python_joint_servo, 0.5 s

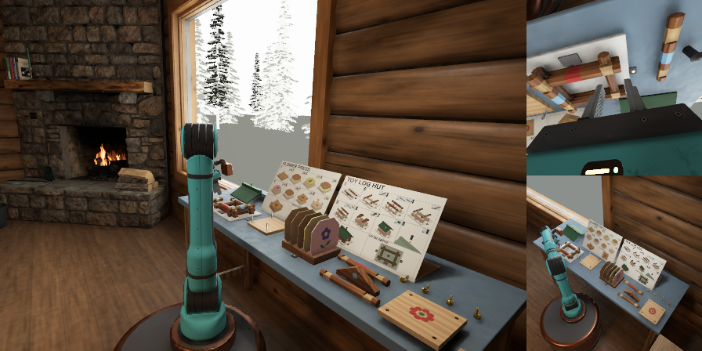R joints -60 -9 117 -20 64 70, 385 417 102, 34 -2 -94, 6 100 0, 36. Base. Camera -448 -938 540, 63 74 -21, 76 -64 3
arm.servo_j([-1.040, -0.160, 2.034, -0.344, 1.124, 1.225])
arm.gripper.move(0.036)
base.move(0.000, 0.000, 0.000)

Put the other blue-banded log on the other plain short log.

arm.servo_j([-1.156, 0.023, 1.897, -0.355, 1.111, 1.338])
